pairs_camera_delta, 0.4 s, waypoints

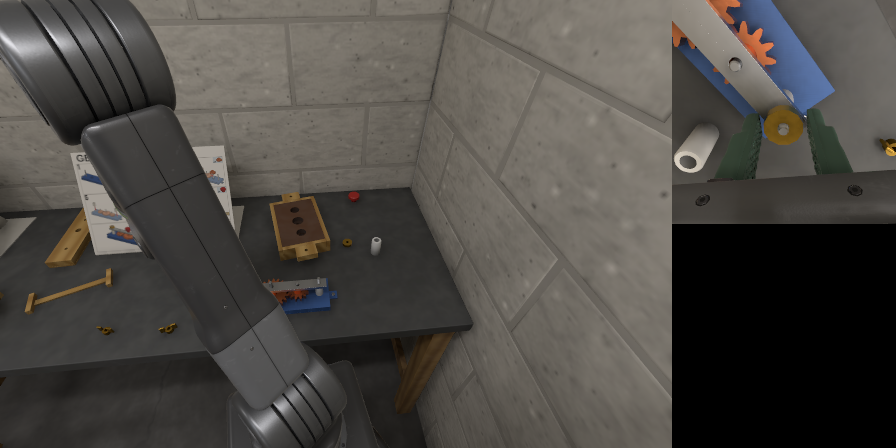R -283 156 749, 0 73 69, -45 61 -65, 35. Base. Camera 705, 0 -73 -69

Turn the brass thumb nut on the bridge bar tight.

position x=+1 y=+0 z=+0 rotation rx=+0.0 ry=-37.8 rz=-35.7 | base forward=+0 left=+0 turn_left=+0.0
